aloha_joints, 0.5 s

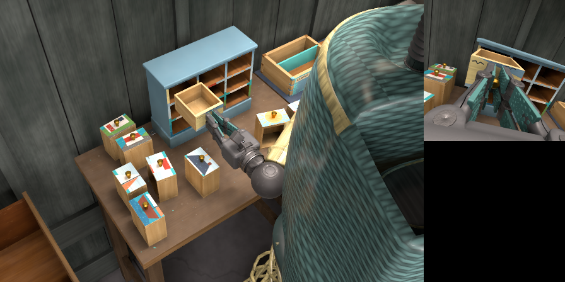R joints 61 3 60 129 -41 114 92, 411 224 1015, 93 36 1, 36 -93 1, 9. Torso joints 786. Camera -401 429 1899, 64 -16 -75, -23 -97 0
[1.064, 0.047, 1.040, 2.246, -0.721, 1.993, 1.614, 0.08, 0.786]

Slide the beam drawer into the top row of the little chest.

[1.023, 0.071, 1.108, 2.214, -0.732, 1.930, 1.573, 0.00, 0.787]
